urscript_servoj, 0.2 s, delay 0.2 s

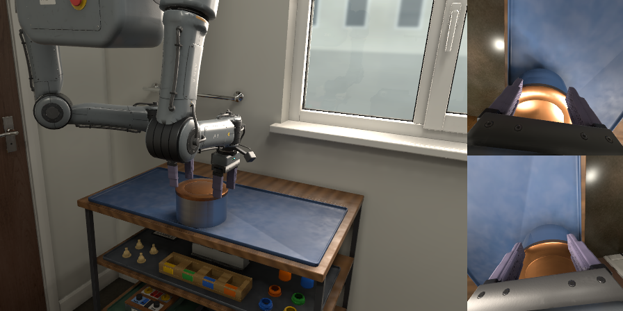R joints -17 0 -6 105 -21 -87 -65, 318 -168 120, 0 5 -100, -100 -3 0, 77. L joints -4 1 -42 93 12 -88 -59, 315 -5 120, 0 -4 -100, 100 3 0, 78. Torso joints 702. Base. Camera -654 -726 576, 84 46 -29, 49 -87 3
servoj([-0.3037, 0.0014, -0.1057, 1.8343, -0.3706, -1.5270, -1.1327]) # right
rq_move(46) # right
servoj([-0.0766, 0.0179, -0.7308, 1.6264, 0.2085, -1.5292, -1.0222]) # left
rq_move(43) # left
set_torso([0.702])
set_base([0.000, 0.000, 0.0000])

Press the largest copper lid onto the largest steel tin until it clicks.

servoj([-0.3057, -0.0060, -0.1020, 1.8530, -0.3741, -1.5522, -1.1346]) # right
rq_move(44) # right
servoj([-0.0749, 0.0319, -0.7461, 1.6541, 0.2139, -1.5435, -1.0103]) # left
rq_move(44) # left
set_base([0.000, 0.000, -0.0001])
